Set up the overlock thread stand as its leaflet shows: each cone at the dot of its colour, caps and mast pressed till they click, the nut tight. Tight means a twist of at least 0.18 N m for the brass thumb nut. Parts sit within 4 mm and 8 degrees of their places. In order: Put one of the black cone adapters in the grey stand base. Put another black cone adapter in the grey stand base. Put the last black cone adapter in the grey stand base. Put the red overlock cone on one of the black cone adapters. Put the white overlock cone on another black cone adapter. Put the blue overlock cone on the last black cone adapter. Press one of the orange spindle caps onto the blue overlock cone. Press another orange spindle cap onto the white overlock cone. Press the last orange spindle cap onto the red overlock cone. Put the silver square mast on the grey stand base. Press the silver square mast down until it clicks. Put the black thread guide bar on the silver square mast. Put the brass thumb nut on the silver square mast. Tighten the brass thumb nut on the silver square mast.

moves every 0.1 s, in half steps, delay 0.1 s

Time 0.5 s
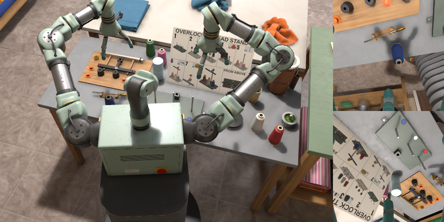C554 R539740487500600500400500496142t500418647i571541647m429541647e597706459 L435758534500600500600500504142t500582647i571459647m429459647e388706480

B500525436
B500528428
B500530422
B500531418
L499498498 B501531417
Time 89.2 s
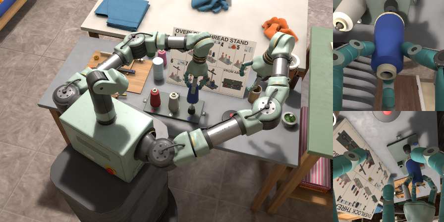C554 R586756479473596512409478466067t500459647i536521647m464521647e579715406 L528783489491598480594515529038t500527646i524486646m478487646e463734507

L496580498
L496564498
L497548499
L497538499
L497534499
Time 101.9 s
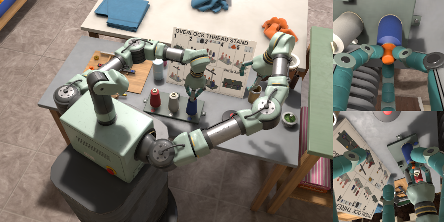C554 R586756479473596512409478466067t500459647i536521647m464521647e579715407 L528796489495600498595505531015t500515646i514492648m486491648e462742508

L497492499t500482489i475514481m524515481
Lt500498496i493504493m507505493
L496490500t500509500i506497498m494497498
L494472501t500511501i508495499m492496499
L483460506i511494502m490494501
L452458517t500504501i506497501m494497501
L416468535i502499501m498499501
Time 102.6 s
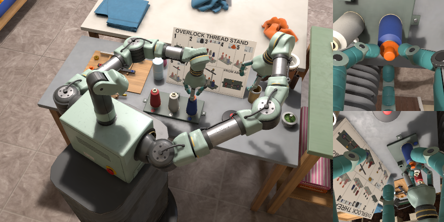C554 R586756479473596512409478466067t500459647i536521647m464521647e579715407 L527792490496600498595504531031t500525647i520488646m480488646e461739509

L386482548
L372492555i499500500
L367498555500500500500
L368502552
L369504554500500500500
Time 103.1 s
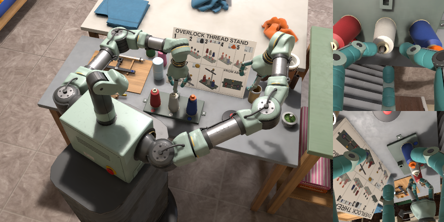C554 R585756479473596512409478466067t500459647i536521647m464521647e579715407 L506788499497600499595504531035t500525647i522487647m478487647e441737521

L369506554500500500500e370514537
L370512556
L370518556500500500500
L372526555
L371526553500500500500
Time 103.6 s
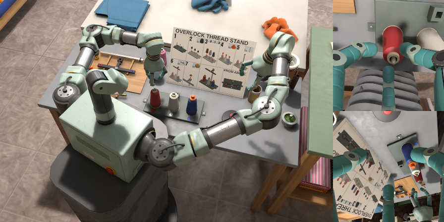C554 R586756479473596512409478466067t500459647i536521647m464521647e579715406 L479791511497600499595503531035t500525647i522487646m478487647e413740529

L371526553
L371526553502500499500
L372528555
L373526554
L373526554
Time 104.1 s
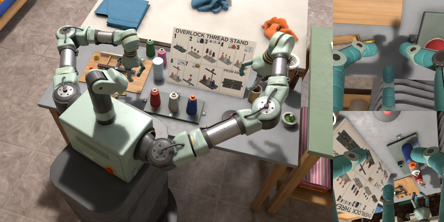C554 R585756479473596512409478466067t500459647i536521647m464521647e579715406 L452797523498600499595502531035t500525647i522487646m478487647e383742527

L373526554500500500500
L373528554
L372528555
L372526552502500499500
L372526552
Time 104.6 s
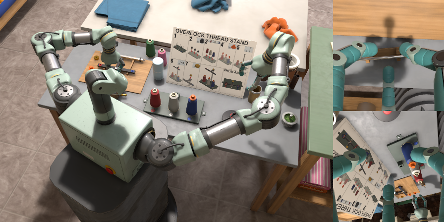C554 R585756479473596512409478466067t500459647i536521647m464521647e579715407 L425803535499600499595502531035t500525647i522487646m478487647e358743517

L372526552
L373526554502500499500
L378528553
L388530547
L414534536
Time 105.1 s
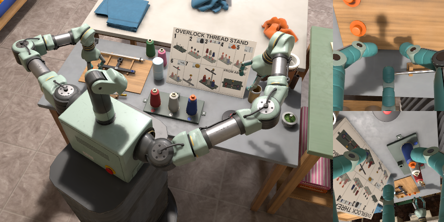C554 R585756479473596512409478466067t500459647i536521647m464521647e579715407 L398809547500600500595500531035t500525647i522487646m478487647e341743506

L444534523
L473524509
hold
hold
hold
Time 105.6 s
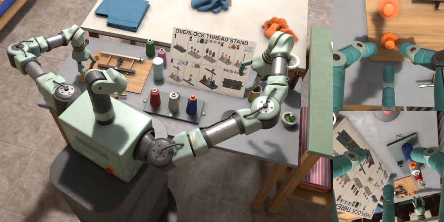C554 R585756479473596512409478466067t500459647i536521647m464521647e579715407 L386816552500600500595500531035t500525647i522487646m478487647e338744502

hold
hold
L502496496
L505496497
hold
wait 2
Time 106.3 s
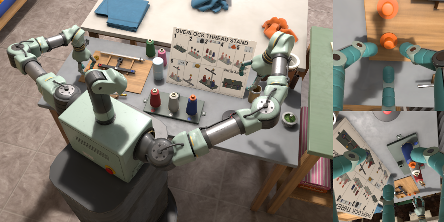C554 R585756479473596512409478466067t500459647i536521647m464521647e579715407 L387816552500600500595500531035t500525647i522487646m478487647e338744502

hold
L501510497t500497499i497502499m504502499
L501524497499500498500t500489496i487508495m514508494
L501536497t500497499i497502499m504502498
L499540498t500489496i487508494m514508493
L499538498t500504502i504498503m496497503
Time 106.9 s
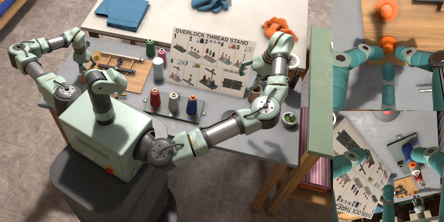C554 R585756479473596512409478466067t500459647i536521647m464521647e579715407 L387820552500600499595500531019t500519645i515492644m486492644e338744503

L499532498t500496499i494503498m505503499
L501520497t500506503i507496504m492495504
hold
Li507496503m493496503
Li503498501
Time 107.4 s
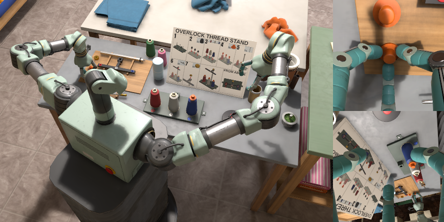C554 R585756479473596512409478466067t500459647i536521647m464521647e579715407 L387826552500600499595500531023t500521646i517491646m483490646e339746503

hold
Lt500496500i496502500m504502500
Lt500495500m505503500
Lt500495500i496503500
Lt500495500i495503500m505503500
Lt500495500i495503500m505503500
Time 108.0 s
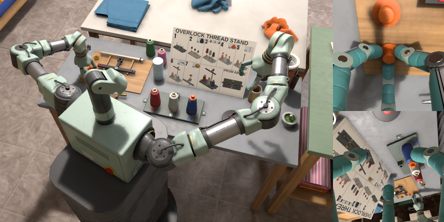C554 R585756479473596512409478466067t500459647i536521647m464521647e579715407 L387826552500600499595500531018t500517647i515491647m485491647e339746503

Lt500499499i498501499m502502499
Lt500490494i486508491m514508491
Lt500481488i475514481m525515481
L501496497t500475484i468518474m533519473
L502478496
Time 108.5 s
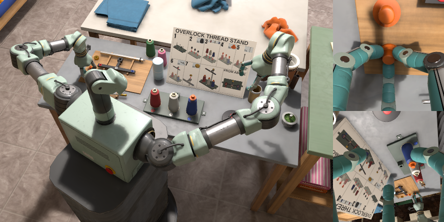C554 R585756479473596512409478466067t500459647i536521647m464521647e579715407 L387826552500600499595500531016t500515646i514492647m486492647e339746503

L512458493
L540440481
L573436465
L601442450
L616448444
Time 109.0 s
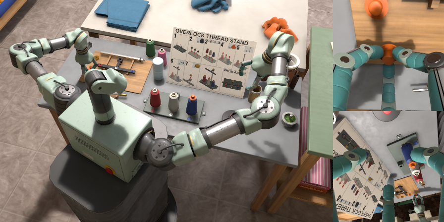C554 R585756479473596512409478466067t500459647i536521647m464521647e579715407 L392818549501600500595500531016t500514646i514491647m485492648e339745504

L621454441
L622458440
L622458440e579498557
L624458439e590492560
L622458440e596490558
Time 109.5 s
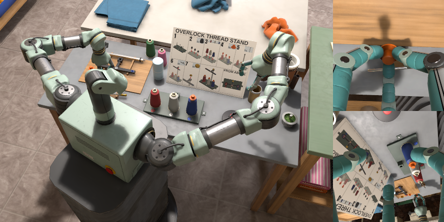C554 R585756479473596512409478466067t500459647i536521647m464521647e579715407 L417808537500600500595500531016t500514646i514491647m485492648e351745513

L622458440e609498556
L622458440e618498552
L622458440
L622460440
L622458440
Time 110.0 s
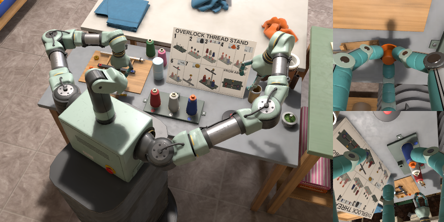C554 R585756479473596512409478466067t500459647i536521647m464521647e579715406 L443800525500600500595500531016t500514646i514491647m485492648e373744524

L622458440
L622458440
L620460439
L622462440
L622472440
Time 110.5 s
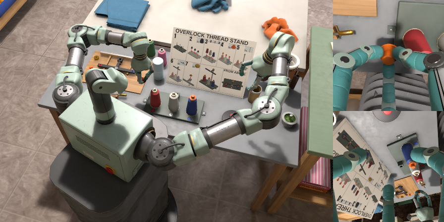C554 R585756479473596512409478466067t500459647i536521647m464521647e579715406 L470792512500600500595500531016t500514646i514491647m485492648e402740530

L624484439
L621496441
L613504443
L591506454
L568506466
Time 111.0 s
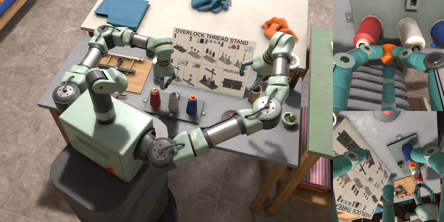C554 R586756479473596512409478466067t500459647i536521647m464521647e579715406 L496789500500600499595501531016t500514646i514491647m485492648e431738525

L537504480
hold
hold
hold
hold
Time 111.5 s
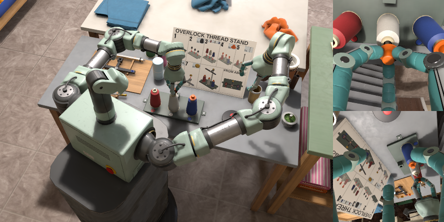C554 R586756479473596512409478466067t500459647i536521647m464521647e579715406 L505790495500600500595500531016t500514646i514491647m485492648e440738522

hold
hold
L496498500
L494498501
hold
hold
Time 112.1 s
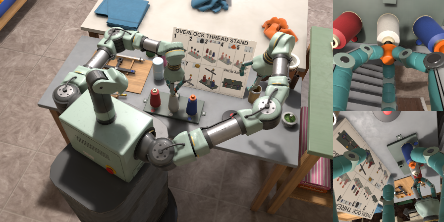C554 R586756479473596512409478466067t500459647i536521647m464521647e579715406 L505790495500600500595500531016t500514646i514491647m485492648e440739522

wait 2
L497502499499500503500
L498506501499500505500
L498510501500500507500
L498512501499500505500
L497512499
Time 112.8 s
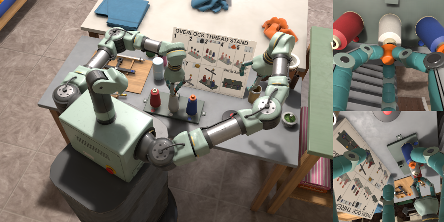C554 R586756479473596512409478466067t500459647i536521647m464521647e579715406 L505792496497600499595503531016t500514646i514491647m485492648e441739522

L497512499e506516499
L497512499e505520497
L497512499
L497510499500500500500
L497512499
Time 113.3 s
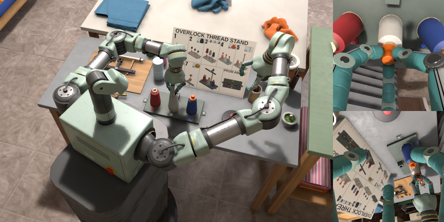C554 R586756479473596512409478466067t500459647i536521647m464521647e579715406 L505794496496600498595504531016t500514646i514491647m485492648e441741521

L497514499
L497514499
L497518499
L497520499
L498498501
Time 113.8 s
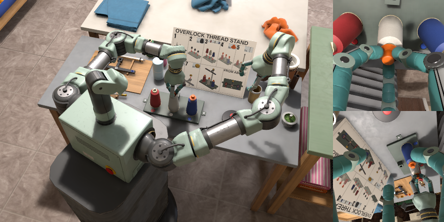C554 R585756479473596512409478466067t500459647i536521647m464521647e579715406 L505796496496600499595504531016t500514645i514491647m485492648e441743521

hold
hold
hold
hold
hold
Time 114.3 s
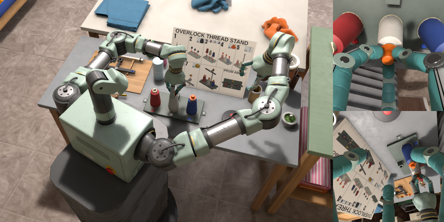C554 R586756479473596512409478466067t500459647i536521647m464521647e579715407 L505796496496600498595505531016t500514645i514491647m485492648e442742521

L497496499
L497492499
hold
hold
hold
Lt500476485m533518473
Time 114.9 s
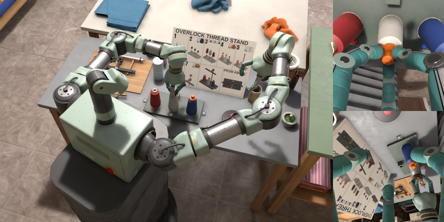C554 R586756479473596512409478466067t500459647i536521647m464521647e579715406 L505796496496600498595505531016t500514646i514491647m485492648e441742521

L497494499t500484490i476514482m525514481
Lt500499498i493505494m508504494
L497490499t500510501i506497499m495497499
L496474500t500511501i508496499m493495499
L487460506500498500500t500511502i509495501m492494500
L460462522500494500500t500504501i505497501m495497501
L426472540500488500500m498499500
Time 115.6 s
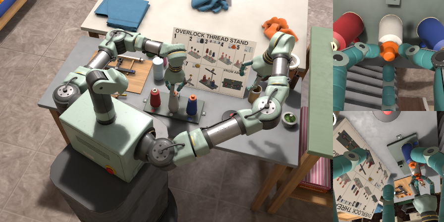C554 R586756479473596512409478466067t500459647i536521647m464521647e579715406 L504793496496600499595504531031t500525646i520488646m480488646e441740521

L399486557502484499500t500499500
L385498565502480499500
L382508567502480499500e378514530
L383514566500480500500e374522520
L385518565500480500500
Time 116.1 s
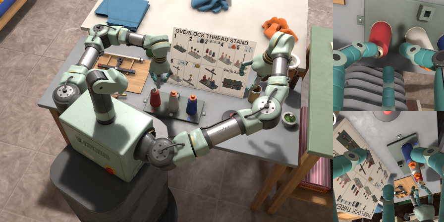C554 R585756479473596512409478466067t500459647i536521647m464521647e579715406 L486790507497600499591503542034t500525647i522487646m478487646e420738528

L385520565500480500500
L383524566500480500500
L383526566502482499500
L383526566502482499500
L385524565502482499500
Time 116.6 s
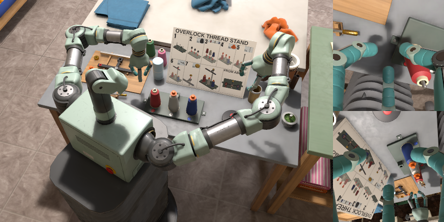C554 R585756479473596512409478466067t500459647i536521647m464521647e579715406 L462795522498600499584502554034t500525647i522487646m478487646e393742529

L386524567501480502500
L386524567501480502500
L385526565502480499500
L385524565502480499500
L385524565502480499500
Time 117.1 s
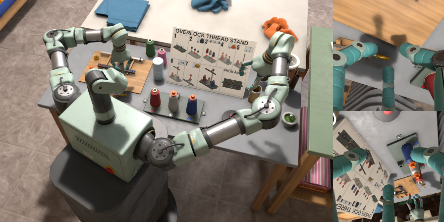C554 R585756479473596512409478466067t500459647i536521647m464521647e579715406 L438801536498600499575502566034t500525647i522487646m478487646e369744523

L385524565502480499500
L385526565502480499500
L386524567502480499500
L386524567502480499500
L388524566502482499500
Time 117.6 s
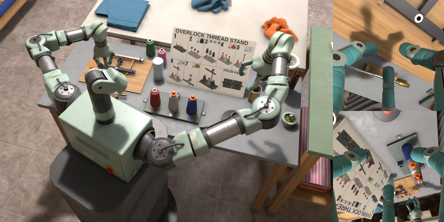C554 R585756479473596512409478466067t500459647i536521647m464521647e579715406 L413806551500600499565501576034t500525647i522487646m478487646e353745515

L390526562502482499500
L401528556503484501500
L424530541501486502500
L452532525
L477522512
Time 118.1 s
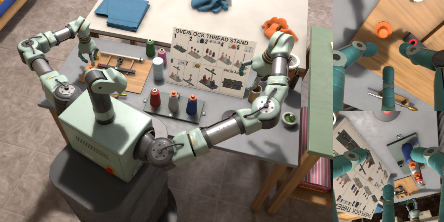C554 R585756479473596512409478466067t500459647i536521647m464521647e579715407 L391813564500600500555500584034t500525647i522487646m478487646e346746510

hold
L499500498502500499500
hold
hold
hold
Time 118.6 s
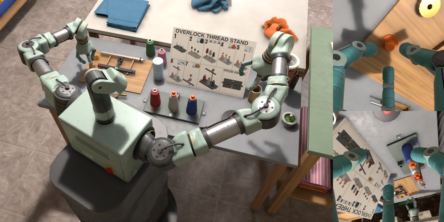C554 R585756479473596512409478466067t500459647i536521647m464521647e579715407 L388816566500600500554500584034t500525647i522487646m478487646e346746509

hold
hold
L503496498
hold
hold
L502496496
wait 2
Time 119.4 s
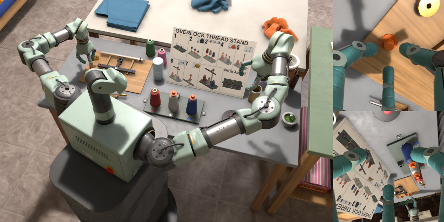C554 R585756479473596512409478466067t500459647i536521647m464521647e579715407 L389816566500600500554500584034t500525647i522487646m478487646e346746509

hold
L501510497t500499500i499501500m501501500
L501522497t500492497i491506496m509505496
L501536497t500497500i497502500m502501500
L502538499500498500500t500494498i493504497m507504497
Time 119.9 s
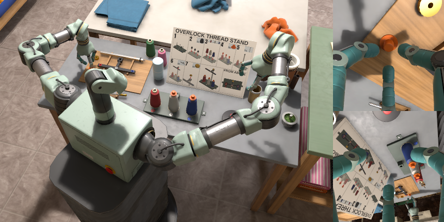C554 R585756479473596512409478466067t500459647i536521647m464521647e579715407 L389818565500600500554500584025t500521645i518490645m482490645e346747510

L502538499t500487494i484509491m516509492
L501532497t500498499i497501499m502501499
L501520497t500505503i506496504m494497504
Lt500510505i511493506m490494506
Lt500508504i510495505m492496505
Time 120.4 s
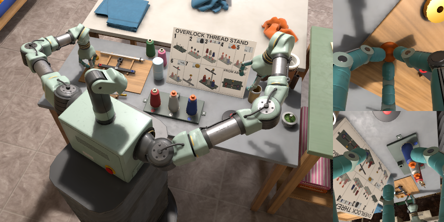C554 R585756479473596512409478466067t500459647i536521647m464521647e579715407 L389825565500600500553500585019t500518645i514492645m485491645e347750510

Lt500502501i503498501m498499501
hold
Li499501499
Li499501500
Lt500493499i496503500m505503500
hold
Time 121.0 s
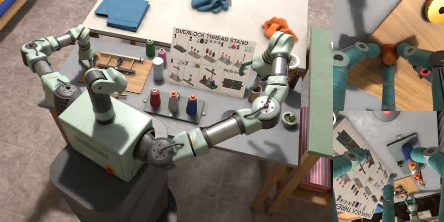C554 R585756479473596512409478466067t500459647i536521647m464521647e579715406 L389826565500600500553500585027t500522647i519489646m481489647e348750510

Li495502500
Lt500495500i495502500m505503500
Li498501500m503501500
Lt500496498i494504496m507504496
Lt500487492i481511488m519511487
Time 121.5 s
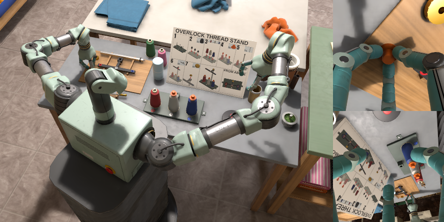C554 R585756479473596512409478466067t500459647i536521647m464521647e579715407 L389826565500600500553500585016t500515647i515491648m486492648e348750510

Lt500479486i471517478m529517477
L501488497t500476484i468519474m533518473
L502470496
L519450486t500476485
L544438469m532518474
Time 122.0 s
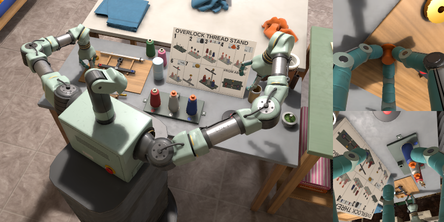C554 R585756479473596512409478466067t500459647i536521647m464521647e579715407 L389824565500600500553500585016t500514646i515491647m486492647e347750510

L574440448
L593448434
L604458428
L607462426
L607462426
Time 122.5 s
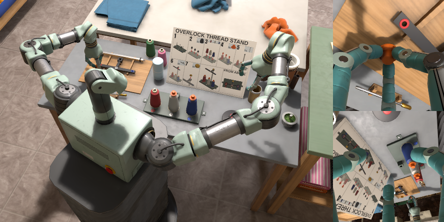C554 R585756479473596512409478466067t500459647i536521647m464521647e579715407 L404813555500600501553499585016t500514646i515491647m486492647e349747511

L609462425
L609462425
L609462425
L607462426
L606462424
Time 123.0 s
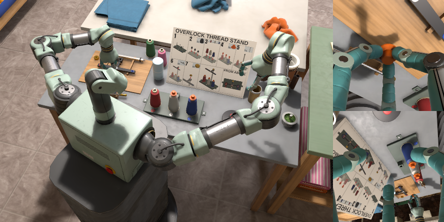C554 R585756479473596512409478466067t500459647i536521647m464521647e579715407 L427806540500600501553499585016t500514646i515491647m486492647e359747518

L606464424
L608462423
L609464425
L609462425
L607462426
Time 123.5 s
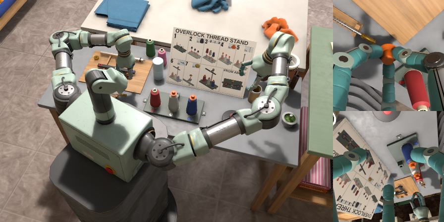C554 R585756479473596512409478466067t500459647i536521647m464521647e579715406 L450799524500600501553500585016t500514646i515491647m486492647e380747526

L606462424
L604464428
L602470429
L588476437
L569488448
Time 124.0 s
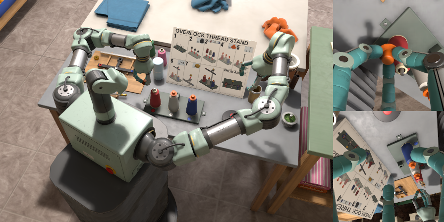C554 R585756479473596512409478466067t500459647i536521647m464521647e579715406 L472791509500600500553500585016t500514646i515491647m486492647e407744529

L543494467
L520498483
hold
hold
hold
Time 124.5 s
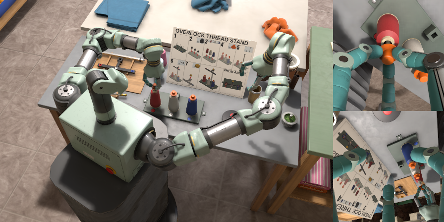C554 R586756479473596512409478466067t500459647i536521647m464521647e579715406 L482790502500600500553500585016t500514646i515491647m486492647e419744528

hold
hold
hold
L496498500
L494498501
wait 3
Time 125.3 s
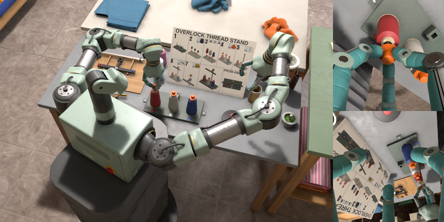C554 R586756479473596512409478466067t500459647i536521647m464521647e579715406 L482790502500600500553500585016t500514646i515491647m486492647e418744528

L497500499
L497502499497500502500
L498508501494500501500
L498510501492500502500
L498512501492500502500
L497512499
